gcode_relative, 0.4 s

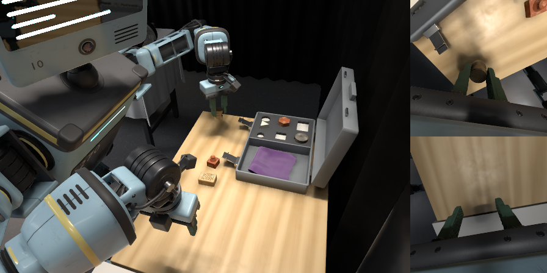R 456 -192 138, 0 19 -98, 100 1 0, 61. L 398 291 106, -1 0 -100, -71 -70 1, 29. Base. Camera 661 -493 667, -30 72 -63, 94 33 -7

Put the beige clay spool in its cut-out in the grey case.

T2 G91 G1 X75.8 Y42.2 Z-1.6 A-0.7 B-0.1 C0.0 S23.8
